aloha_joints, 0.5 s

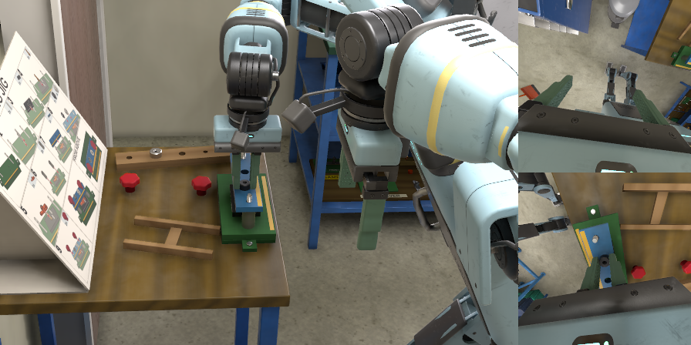R joints 119 49 -95 131 -90 87 -8, 376 -184 88, 0 0 -100, 100 0 0, 18. L joints 13 129 56 129 -38 90 -116, 284 230 335, 0 0 -100, 0 -100 0, 110. Torso joints 410. Base. Camera 486 960 876, -10 -83 -56, -100 9 5
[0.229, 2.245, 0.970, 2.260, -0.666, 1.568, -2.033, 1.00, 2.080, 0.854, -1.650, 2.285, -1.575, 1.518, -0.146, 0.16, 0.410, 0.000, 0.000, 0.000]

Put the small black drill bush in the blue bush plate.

[0.226, 2.250, 0.971, 2.253, -0.666, 1.569, -2.036, 1.00, 2.062, 0.854, -1.659, 2.277, -1.597, 1.510, -0.151, 0.00, 0.410, 0.000, 0.000, 0.000]
